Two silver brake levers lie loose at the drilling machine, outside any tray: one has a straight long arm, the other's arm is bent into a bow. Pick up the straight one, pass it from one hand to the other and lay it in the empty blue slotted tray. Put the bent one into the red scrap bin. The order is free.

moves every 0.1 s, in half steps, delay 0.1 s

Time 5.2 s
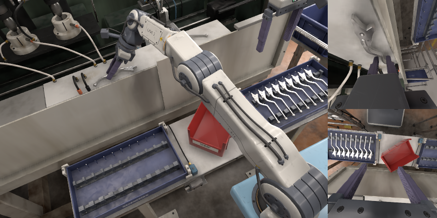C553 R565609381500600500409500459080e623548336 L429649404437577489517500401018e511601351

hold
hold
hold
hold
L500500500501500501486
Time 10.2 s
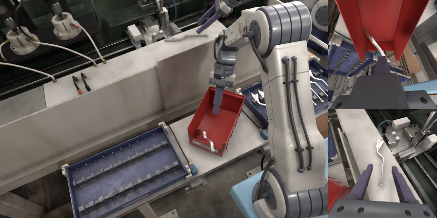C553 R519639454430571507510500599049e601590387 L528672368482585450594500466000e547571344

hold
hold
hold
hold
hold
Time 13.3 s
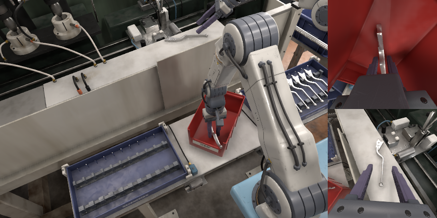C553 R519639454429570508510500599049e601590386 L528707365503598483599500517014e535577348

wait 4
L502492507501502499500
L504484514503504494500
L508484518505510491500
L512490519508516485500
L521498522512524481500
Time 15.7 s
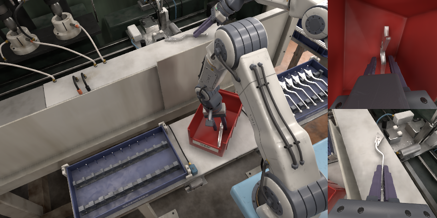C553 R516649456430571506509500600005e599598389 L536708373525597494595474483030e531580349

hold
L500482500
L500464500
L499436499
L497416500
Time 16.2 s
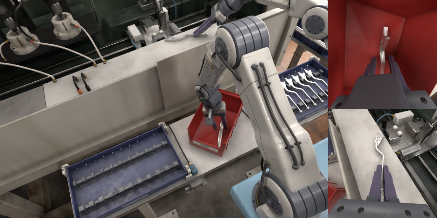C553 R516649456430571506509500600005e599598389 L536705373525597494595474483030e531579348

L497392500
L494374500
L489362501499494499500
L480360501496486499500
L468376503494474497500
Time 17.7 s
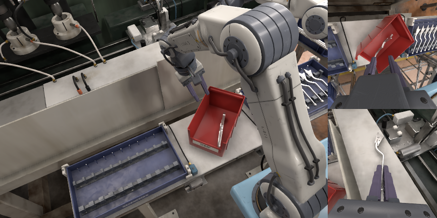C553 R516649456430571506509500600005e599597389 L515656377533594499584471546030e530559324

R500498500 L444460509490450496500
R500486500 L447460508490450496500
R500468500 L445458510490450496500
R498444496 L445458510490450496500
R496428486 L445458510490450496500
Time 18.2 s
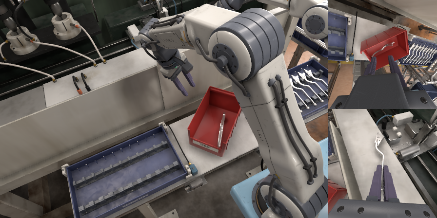C553 R516645456430571506509500600005e599597389 L503647379535594504560475576030e524561323

R489434458500502500500 L447460508488450495500
R482448427500504500500 L447462508488452495500
R475470397500506500500 L445460510488452495500
R471484380500508500500 L445460510490450496500
R471494371500508500500 L445460510490450496500
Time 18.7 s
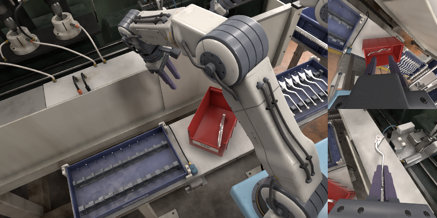C553 R513636444430571508511500599004e599584381 L493640381536593508533479592030e520563323

R469498367500508500500 L447462508489450498500
R470500366499508499500 L449462508489450498500
R469502367499508499500 L455466508487450496500
R469500367499508499500 L464468508490450496500
R469500367500508500500 L471472509490450496500
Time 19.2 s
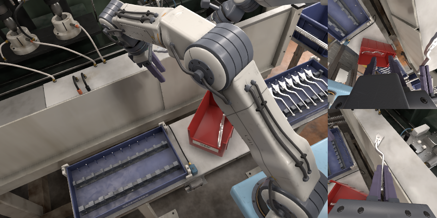C553 R505635416431571513518500598004e600565360 L483632383534593513496487599030e514567324

R469500373500508500500 L479476508490450496500
R471500380500506500500 L486480506490450496500
R475500394499504501500 L497486506490450496500
R477500409499504501500 L506490505490452496500
R482498430 L516496503491458498500
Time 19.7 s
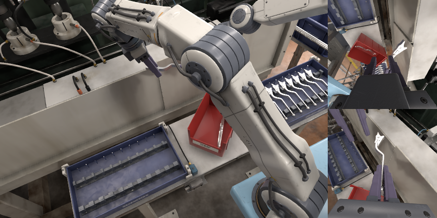C553 R500636393431571516522500597004e600559348 L480628384531594518462495592030e515566323

R487500448500504500500 L521500503491464498500
R493498469500502500500 L520502502494472497500
L517502502496480499500
L510502501499488499500
L507500501499494499500
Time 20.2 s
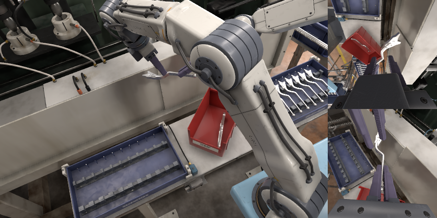C553 R498636386431571517524500597004e600558344 L484628385528594520445499584030e518563321

hold
hold
hold
hold
L503514503499500501497
L507526507500498503494
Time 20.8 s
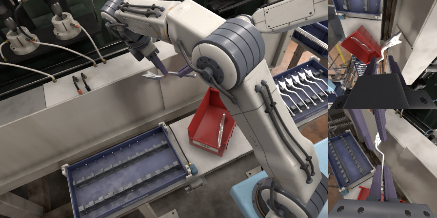C553 R498635386431571516524500597004e600558344 L484628385529594519444500583027e518563321

L512542511
L516548512500498503500
L515546511
L512538508
L507524504
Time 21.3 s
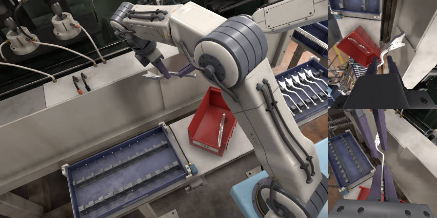C553 R498636386431571517524500597004e600558344 L487637387527594519443499582024e519563322

hold
hold
L500500500500498500491
hold
hold
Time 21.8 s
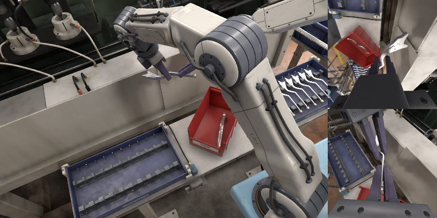C553 R498636386431571516524500597004e600558344 L487638387527594520443499582015e520563323

hold
L500500500500500500485
hold
hold
hold
hold
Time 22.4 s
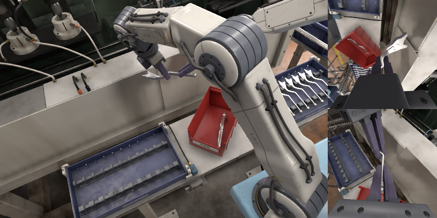C553 R498635386431571517523500597005e600558344 L487639387527594519443499582006e519563323

hold
R499500499500502500512
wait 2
L500498500
R504494498
R511482497
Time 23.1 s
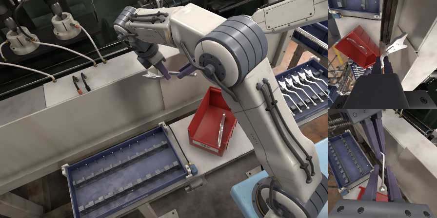C553 R498635386431571517524500597017e600558344 L487639387527594520443499582006e520563323

R521466495 L493502499500504500500
R531448493 L479508497500508500500
R544434493500500500510 L468518490500514500500
R558422498 L466528481500522500500
R571420508500500500528 L473538470500530500500
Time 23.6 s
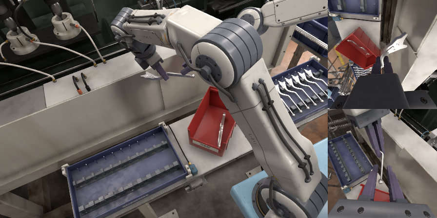C553 R503627385431571517524500597027e608554341 L484640387528594518447499585006e516566324

R579428520 L479550460500536500500
R578442527499500499517 L486558453500542500500
R571454529 L489562447500546500500
R558464525499500499509 L490564445500548500500
R544472520500500500500 L489564444500548500500
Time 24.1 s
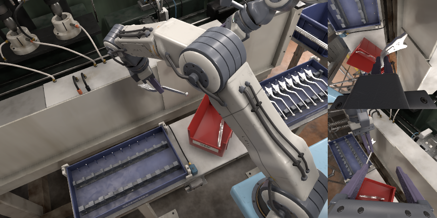C553 R516615388431571517524500597072e618550338 L480649379531594512468499595006e512568324

R529482513 L490566442497548500500
R517490508 L490568442497548500500
L488574438497550500500
L484578437500550500500
R500500500 L481588432500548500500
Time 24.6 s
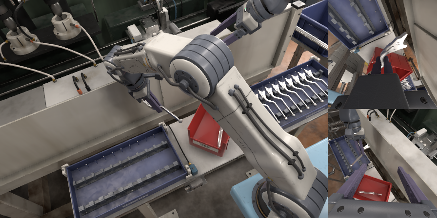C553 R522611391431571517524500597080e623548336 L478664367534594499504500600006e507573325

L478596426500546500500
L476602425500542500500
L475602426500536500500
L474594433500530500500
L477582442500522500500
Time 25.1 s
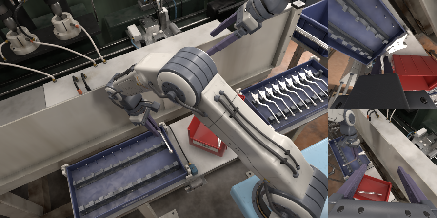C553 R522611391431571517524500597080e622548336 L473684353532594489533500594006e500580325

L479566454499516501500
L485548465499512501500
L490532478
L495518488500504500500
hold
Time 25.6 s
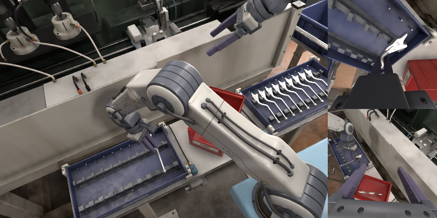C553 R522611391431571517524500597080e622548336 L470695345531594486542500591006e495585324

hold
hold
hold
L499514499500504500500
L497530495499506499500
L497542495
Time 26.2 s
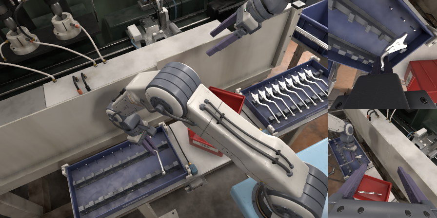C553 R522611391431571517524500597080e622548336 L469697344531594485543500590006e494587325

L497544495
L499540499
L499534499500500500510
L500522500
L500512500
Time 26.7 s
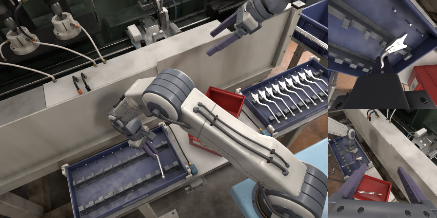C553 R522611391431571517524500597080e622548336 L469705343531594484545500589016e492592326

hold
hold
hold
hold
L499484501
L496466502500500500503
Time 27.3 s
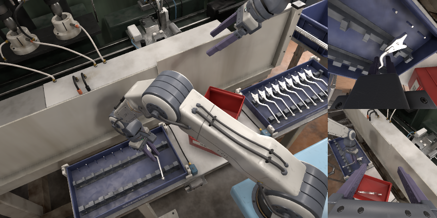C553 R522611391431571517524500597080e622548336 L469706343531594484545500589016e492593326

L493440505
L490420505500500500519
L489398506
L486382506500500500521
L486374506
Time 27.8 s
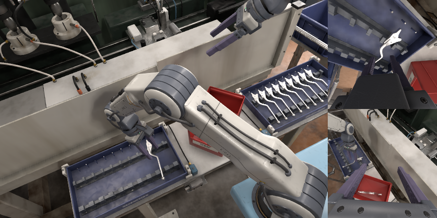C553 R522611391431571517524500597080e622548336 L467694344531594484545500589038e494586324

L488374505500500500514
L490388505
L490404505500500500506
L493426505
L495446503
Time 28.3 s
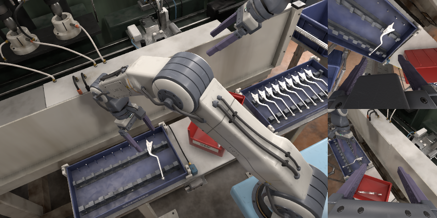C553 R522611391431571517524500597080e622548336 L465669346530594484545500589080e501576320

L497468500
hold
hold
L500498500
hold
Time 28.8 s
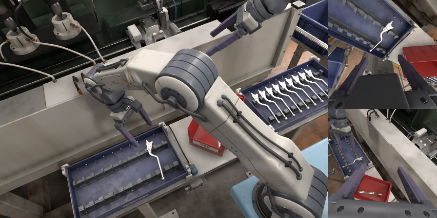C553 R522611391431571517524500597080e622548336 L464664346531594484545500589080e501575320

hold
hold
hold
hold
hold
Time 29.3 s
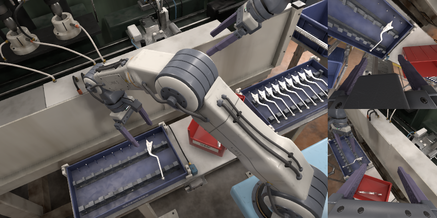C553 R522611391431571517524500597080e622548336 L464664346531594484545500589080e501575320

hold
hold
hold
hold
hold
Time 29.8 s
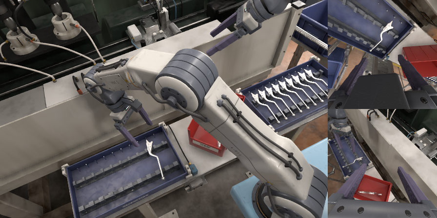C553 R522611391431571517524500597080e622548336 L464664346531594484545500589080e501575320

done
